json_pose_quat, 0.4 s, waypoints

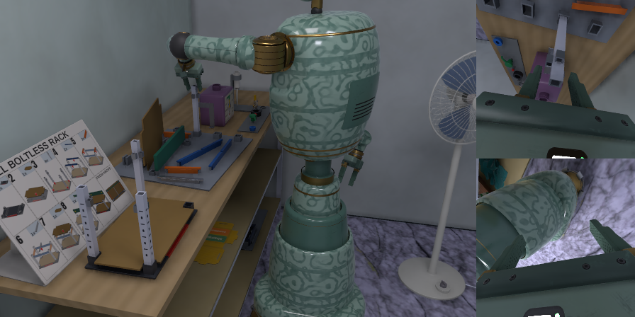R 77 -342 599, -1 49 -87, 1 -87 -49, 110. L 609 87 1035, 17 -37 -91, 91 42 0, 46. Base. Camera -865 1270 1566, 65 -63 -42, -71 -71 -2
{"right": {"position": [0.077, -0.342, 0.599], "rotation": [0.255, -0.967, -0.004, 0.002], "gripper": 0.110}, "left": {"position": [0.609, 0.087, 1.035], "rotation": [0.173, 0.525, 0.826, -0.113], "gripper": 0.046}, "base": [0.000, 0.000, 0.000]}

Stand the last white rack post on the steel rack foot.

{"left": {"position": [0.612, 0.084, 1.028], "rotation": [0.177, 0.524, 0.826, -0.111]}}
